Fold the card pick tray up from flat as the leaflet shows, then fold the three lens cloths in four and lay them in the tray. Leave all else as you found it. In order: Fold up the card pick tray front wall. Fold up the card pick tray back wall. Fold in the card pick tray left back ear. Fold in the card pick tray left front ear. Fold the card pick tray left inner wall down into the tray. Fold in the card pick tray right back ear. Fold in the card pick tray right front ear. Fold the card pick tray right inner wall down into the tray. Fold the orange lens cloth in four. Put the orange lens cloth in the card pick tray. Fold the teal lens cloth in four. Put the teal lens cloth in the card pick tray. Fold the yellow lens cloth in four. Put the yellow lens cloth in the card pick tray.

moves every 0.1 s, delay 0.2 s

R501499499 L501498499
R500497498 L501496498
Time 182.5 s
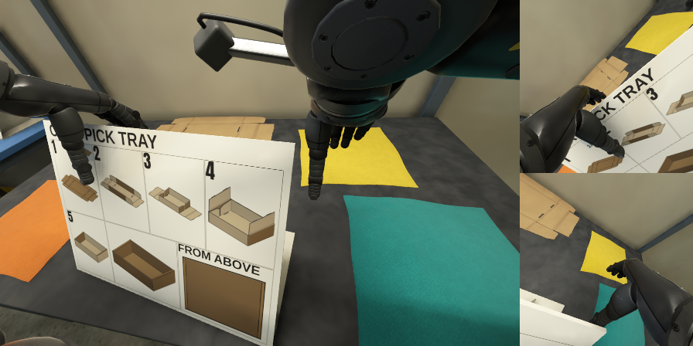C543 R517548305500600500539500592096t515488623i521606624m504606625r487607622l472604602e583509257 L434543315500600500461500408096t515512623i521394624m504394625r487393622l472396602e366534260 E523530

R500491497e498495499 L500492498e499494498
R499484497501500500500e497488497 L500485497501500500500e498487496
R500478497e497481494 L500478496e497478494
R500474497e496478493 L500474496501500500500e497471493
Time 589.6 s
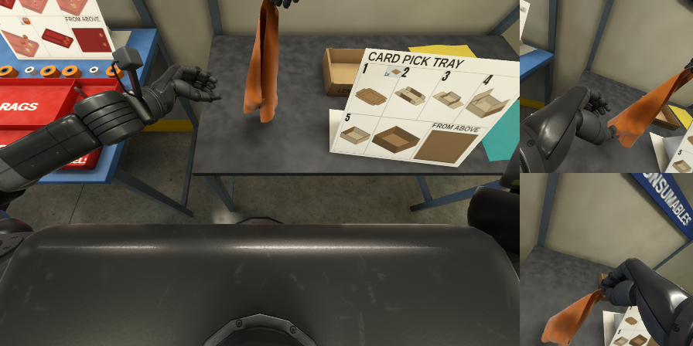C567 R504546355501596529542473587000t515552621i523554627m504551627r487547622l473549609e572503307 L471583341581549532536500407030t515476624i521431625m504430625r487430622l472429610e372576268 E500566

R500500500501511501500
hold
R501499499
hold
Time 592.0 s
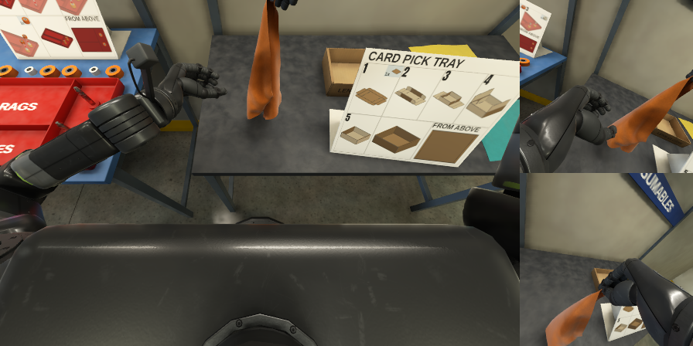C567 R503547356505596529556473578000t515552621i523554627m504551627r487547622l473549609e564501307 L473581341577549541547500412030t515476624i521431625m504430625r487430622l472429610e379584274 E500566

hold
hold
hold
hold
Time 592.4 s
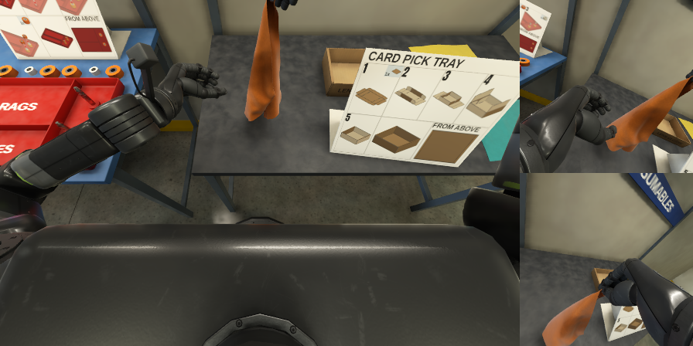C567 R503547356505596529556473578000t515552621i523554627m504551627r487547622l473549609e564501307 L473581341577549541547500412030t515476624i521431625m504430625r487430622l472429610e379584274 E500566

hold
hold
hold
hold
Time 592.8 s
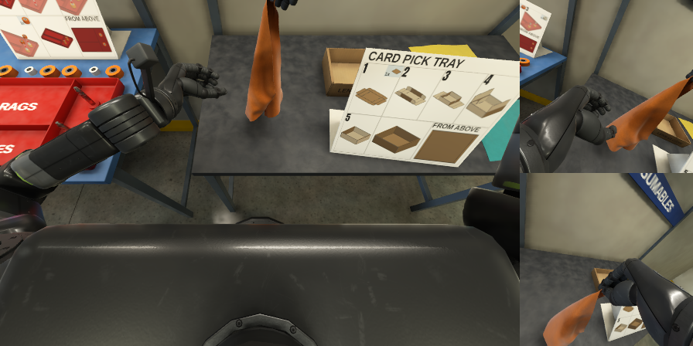C567 R503547356505596529556473578000t515552621i523554627m504551627r487547622l473549609e564501307 L473581341577549541547500412030t515476624i521431625m504430625r487430622l472429610e379584274 E500566

hold
hold
hold
hold
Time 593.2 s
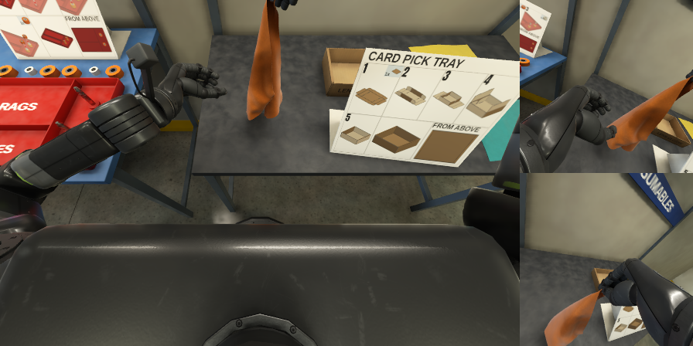C567 R503547356505596529556473578000t515552621i523554627m504551627r487547622l473549609e564501307 L473581341577549541547500412030t515476624i521431625m504430625r487430622l472429610e379584274 E500566

hold
hold
hold
hold
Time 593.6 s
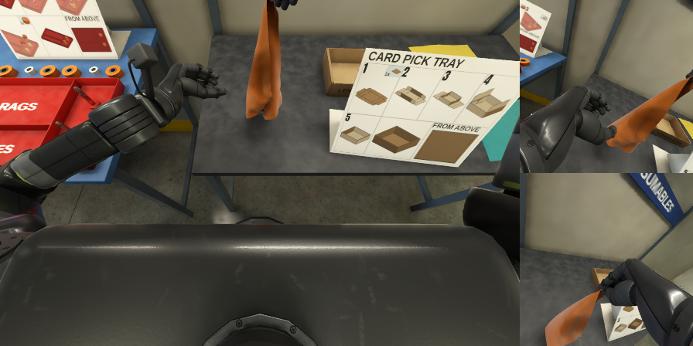C567 R503547356505596529556473578000t515552621i523554627m504551627r487547622l473549609e564501307 L473581341577549541547500412030t515476624i521431625m504430625r487430622l472429610e379584274 E500566

hold
hold
hold
hold
hold
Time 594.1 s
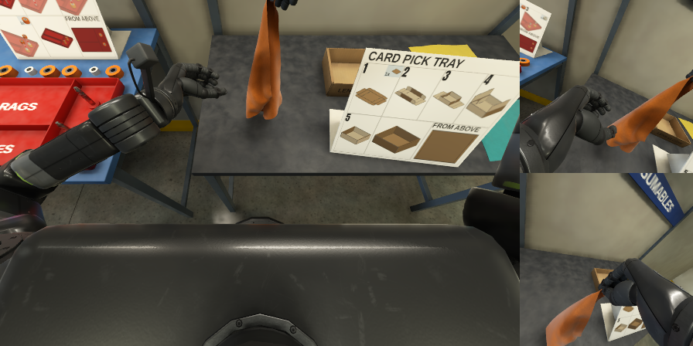C567 R503547356505596529556473578000t515552621i523554627m504551627r487547622l473549609e564501307 L473581341577549541547500412030t515476624i521431625m504430625r487430622l472429610e379584274 E500566

hold
hold
hold
hold
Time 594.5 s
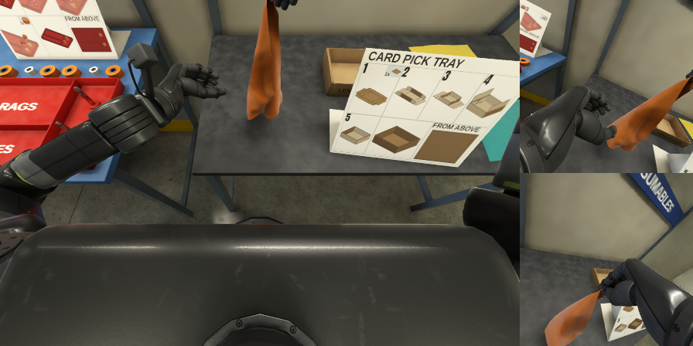C567 R503547356505596529556473578000t515552621i523554627m504551627r487547622l473549609e564501307 L473581341577549541547500412030t515476624i521431625m504430625r487430622l472429610e379584274 E500566

hold
hold
hold
hold
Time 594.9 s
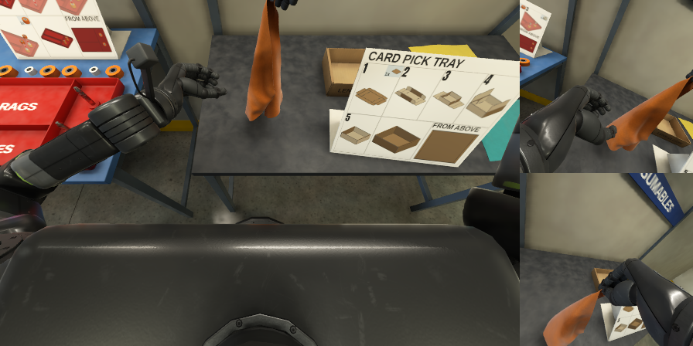C567 R503547356505596529556473578000t515552621i523554627m504551627r487547622l473549609e564501307 L473581341577549541547500412030t515476624i521431625m504430625r487430622l472429610e379584274 E500566

hold
hold
hold
hold
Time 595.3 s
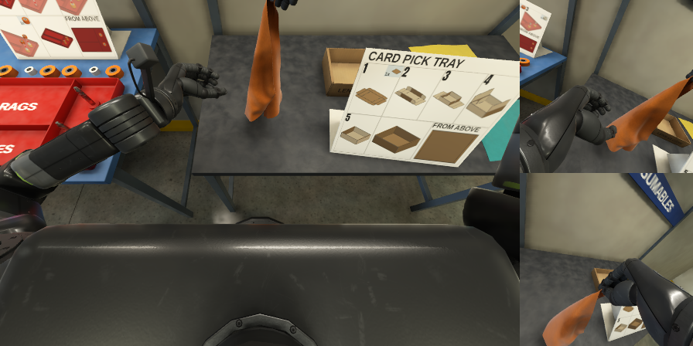C567 R503547356505596529556473578000t515552621i523554627m504551627r487547622l473549609e564501307 L473581341577549541547500412030t515476624i521431625m504430625r487430622l472429610e379584274 E500566

hold
hold
hold
hold
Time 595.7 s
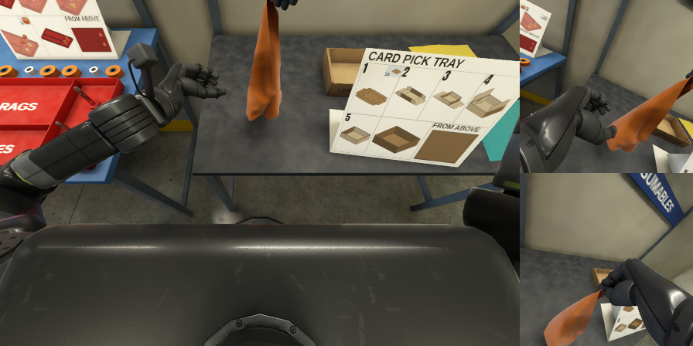C567 R503547356505596529556473578000t515552621i523554627m504551627r487547622l473549609e564501307 L473581341577549541547500412030t515476624i521431625m504430625r487430622l472429610e379584274 E500566

hold
hold
hold
hold
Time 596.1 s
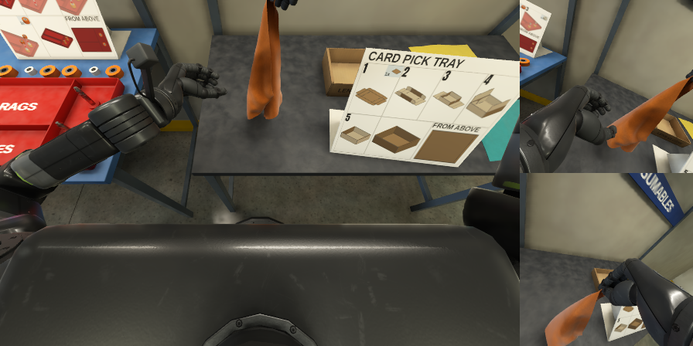C567 R503547356505596529556473578000t515552621i523554627m504551627r487547622l473549609e564501307 L473581341577549541547500412030t515476624i521431625m504430625r487430622l472429610e379584274 E500566

hold
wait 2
R501499500497499495500 L499505500500503500500t500501500i500499500m500499500r500499500l500499500
R501499501493498491500 L496511502500506500500
R500498502491497488500e484494498 L494515503500508500500
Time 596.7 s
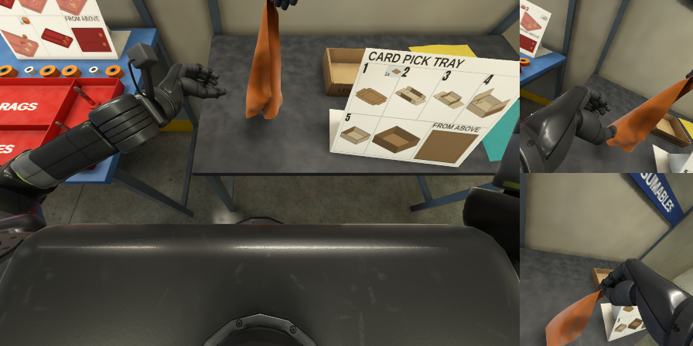C567 R503547356505596529556473578000t515552621i523554627m504551627r487547622l473549609e564501307 L473581341577549541547500412030t515476624i521431625m504430625r487430622l472429610e379584274 E500566

R499499501491497487500e483490495 L494514502500508500500
R500499501492496487500e481487492 L495514502500508500500
R501499501492497487500 L495515502500508501500
R501499501492497488500 L495515502500508501500
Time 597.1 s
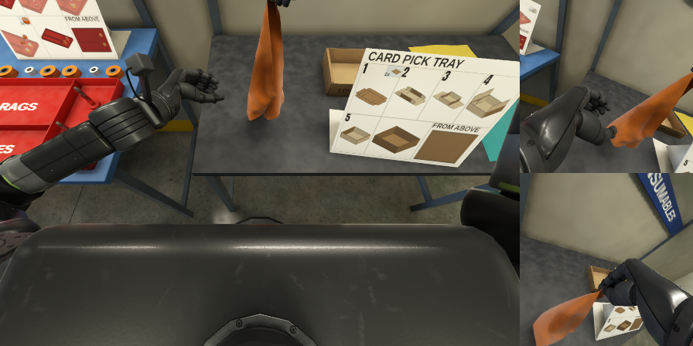C567 R504547356518596520550474583000t515552621i523554627m504552627r487547622l473549609e559499307 L471586342580549534539500408032t515477624i521430625m504429625r487429622l472428610e374581269 E500566

R500499501491497488500 L495514502500507500500
R500500502491496488500 L495515503500507500500
R500499502492496487500 L495515503500508500500
R500500501492497487500 L495515503500508501500
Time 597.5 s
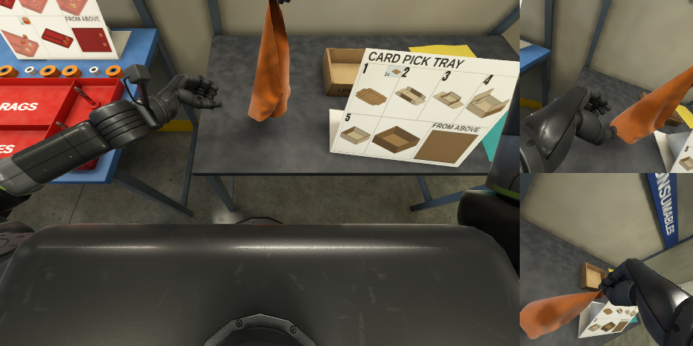C567 R504547357533594510542476587000t515552621i523554627m504552627r487547622l473549609e553497306 L469592343583549525529500404032t515477624i521430625m504429625r487429622l472428610e371578265 E500566

R500500501492497487500e486511506 L496513502500507501500
R501501501492497488500e487515509 L497508501500505500500
R501501502491496488500e488517510 L499503500500502500500
R501501501491496487500
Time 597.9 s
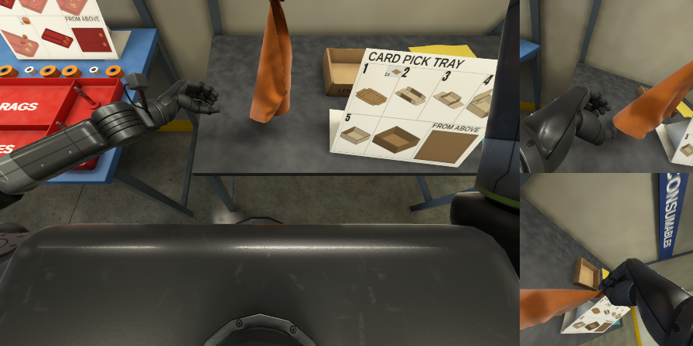C567 R504547357549587501534479592000t515553621i523554627m504552627r487547622l473549609e547499306 L467598344585550517519500402032t515477624i521430625m504429625r487429622l472428610e370575263 E500566

R500500501492497488500
R500500499495498492500
R501499499
hold
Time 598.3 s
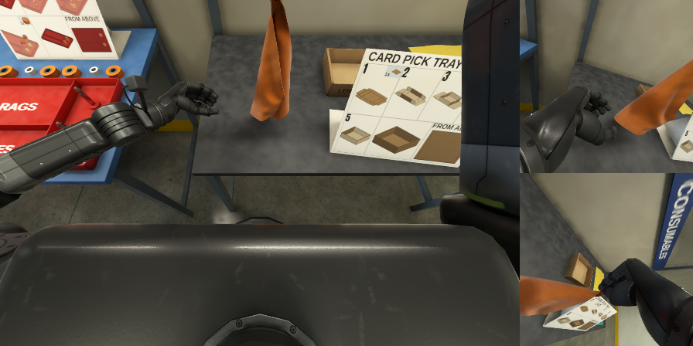C567 R504547358562578494527485595000t515553621i523554627m504552627r487547622l473549609e542504309 L467599344585550515518500402032t515477624i521430625m504429625r487429622l472428610e369574263 E500566

hold
hold
hold
hold
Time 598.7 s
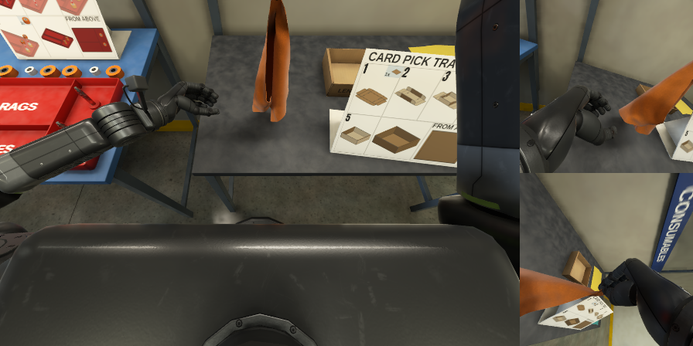C567 R505547358565576493526486596000t515553621i523554627m504552627r487547622l473549609e541504309 L467599344585550515518500402032t515477624i521430625m504429625r487429622l472428610e369574263 E500566

hold
R502500499
hold
hold
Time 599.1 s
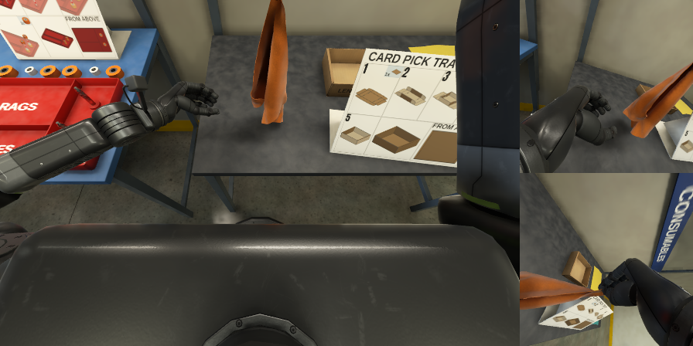C567 R505547358565576494526486596000t515553621i523554627m504552627r487547622l473549609e541504309 L467599344585550515518500402032t515477624i521430625m504429625r487429622l472428610e369574263 E500566

hold
hold
hold
hold
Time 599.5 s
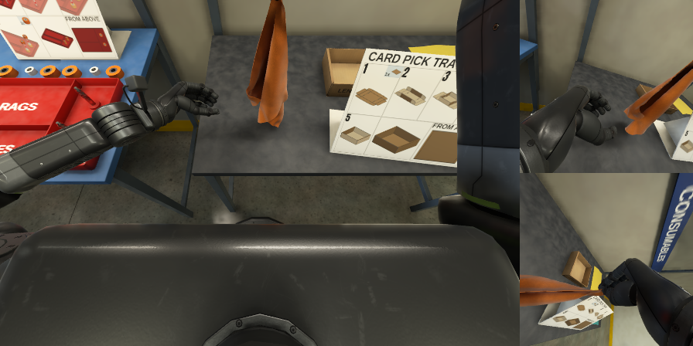C567 R505547358565576494526486596000t515553621i523554627m504552627r487547622l473549609e541504309 L467599344585550515518500402032t515477624i521430625m504429625r487429622l472428610e369574263 E500566

hold
hold
hold
hold
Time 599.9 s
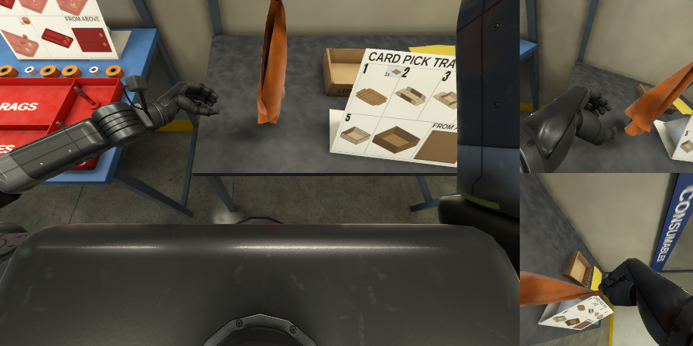C567 R505547358565576494526486596000t515553621i523554627m504552627r487547622l473549609e541504309 L467599344585550515518500402032t515477624i521430625m504429625r487429622l472428610e369574263 E500566

hold
hold
hold
hold
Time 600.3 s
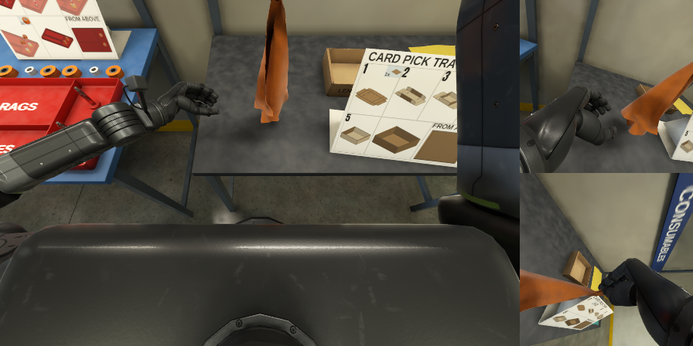C567 R505547358565576494526486596000t515553621i523554627m504552627r487547622l473549609e541504309 L467599344585550515518500402032t515477624i521430625m504429625r487429622l472428610e369574263 E500566

hold
hold
hold
hold
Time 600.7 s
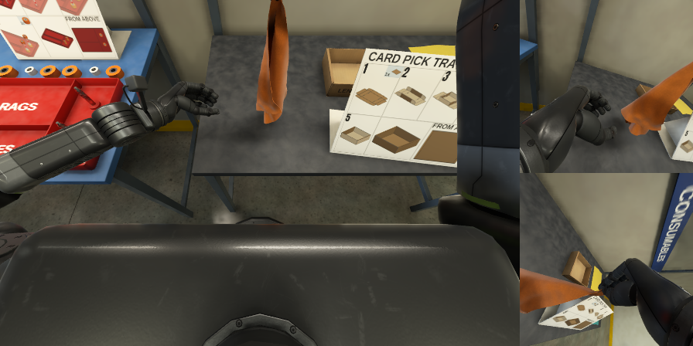C567 R505547358565576494526486596000t515553621i523554627m504552627r487547622l473549609e541504309 L467599344585550515518500402032t515477624i521430625m504429625r487429622l472428610e369574263 E500566

hold
hold
hold
hold
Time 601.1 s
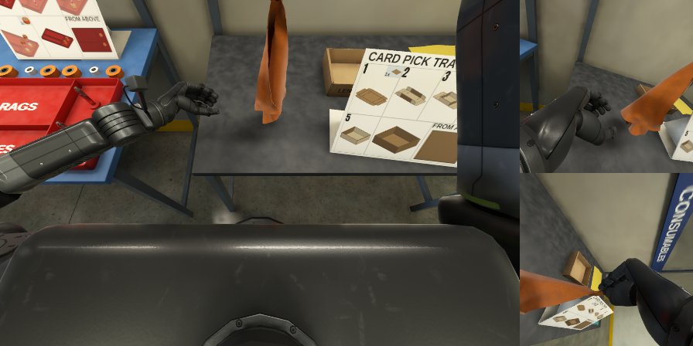C567 R505547358565576494526486596000t515553621i523554627m504552627r487547622l473549609e541504309 L467599344585550515518500402032t515477624i521430625m504429625r487429622l472428610e369574263 E500566

hold
hold
hold
hold
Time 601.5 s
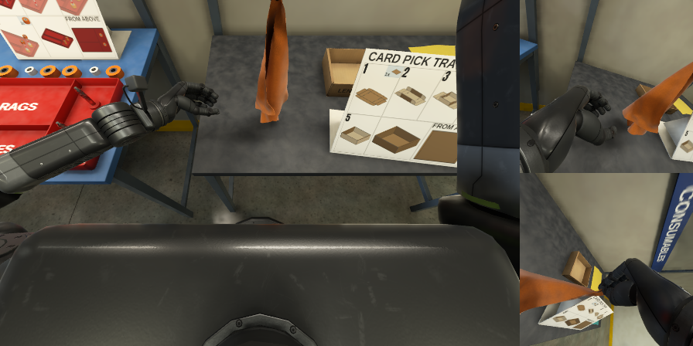C567 R505547358565576494526486596000t515553621i523554627m504552627r487547622l473549609e541504309 L467599344585550515518500402032t515477624i521430625m504429625r487429622l472428610e369574263 E500566

hold
hold
hold
hold
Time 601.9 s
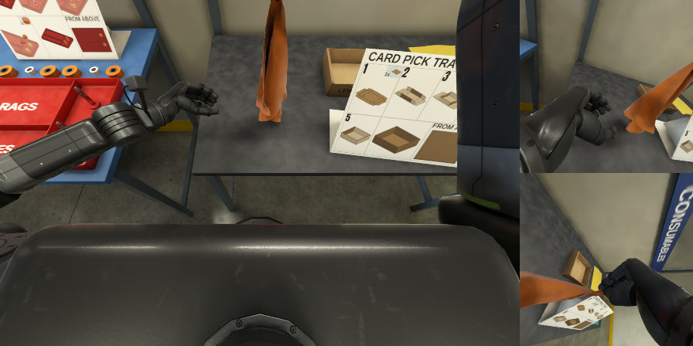C567 R505547358565576494526486596000t515553621i523554627m504552627r487547622l473549609e541504309 L467599344585550515518500402032t515477624i521430625m504429625r487429622l472428610e369574263 E500566

hold
hold
hold
hold
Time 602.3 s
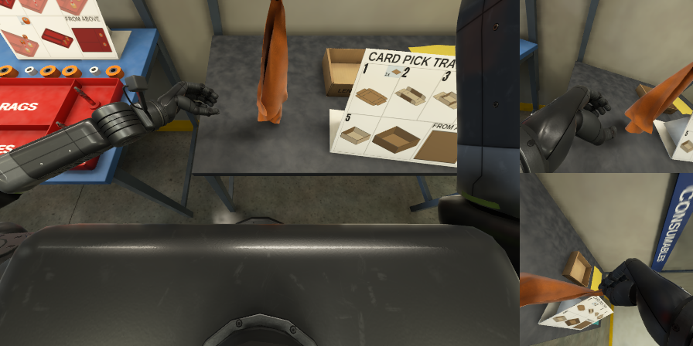C567 R505547358565576494526486596000t515553621i523554627m504552627r487547622l473549609e541504309 L467599344585550515518500402032t515477624i521430625m504429625r487429622l472428610e369574263 E500566

hold
hold
hold
hold
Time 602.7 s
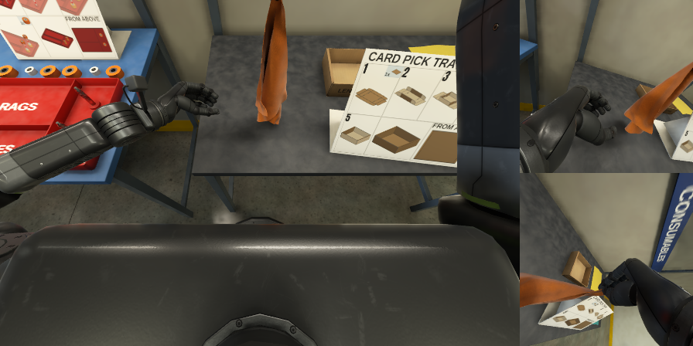C567 R505547358565576494526486596000t515553621i523554627m504552627r487547622l473549609e541504309 L467599344585550515518500402032t515477624i521430625m504429625r487429622l472428610e369574263 E500566

hold
hold
hold
hold
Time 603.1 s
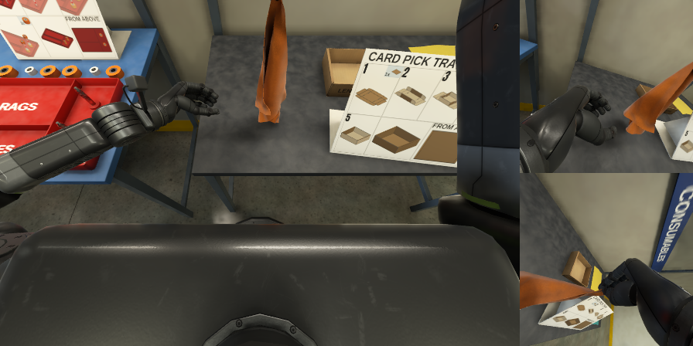C567 R505547358565576494526486596000t515553621i523554627m504552627r487547622l473549609e541504309 L467599344585550515518500402032t515477624i521430625m504429625r487429622l472428610e369574263 E500566

hold
hold
hold
hold
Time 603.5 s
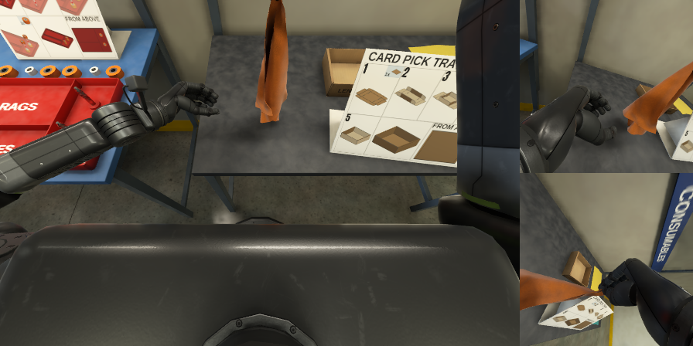C567 R505547358565576494526486596000t515553621i523554627m504552627r487547622l473549609e541504309 L467599344585550515518500402032t515477624i521430625m504429625r487429622l472428610e369574263 E500566

hold
hold
hold
hold
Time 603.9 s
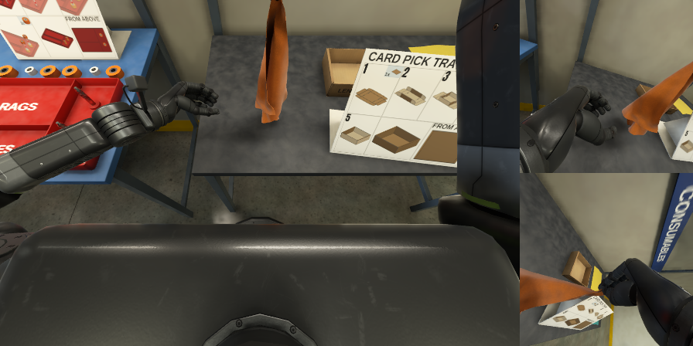C567 R505547358565576494526486596000t515553621i523554627m504552627r487547622l473549609e541504309 L467599344585550515518500402032t515477624i521430625m504429625r487429622l472428610e369574263 E500566

hold
hold
hold
hold
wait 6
